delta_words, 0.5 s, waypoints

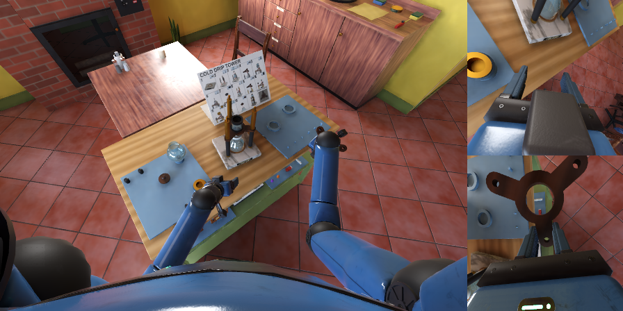R 378 752 506, 26 88 41, 68 13 -72, 31. L -26 773 372, 30 71 64, 95 -31 -10, 69. Base. Head 3 57. Camera 917, 0 84 54, 100 0 0

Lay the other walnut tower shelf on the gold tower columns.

R left 25 up 69 away 6 tipnear 1 ccw 1 close 30 L right 0 B500500500 E500500
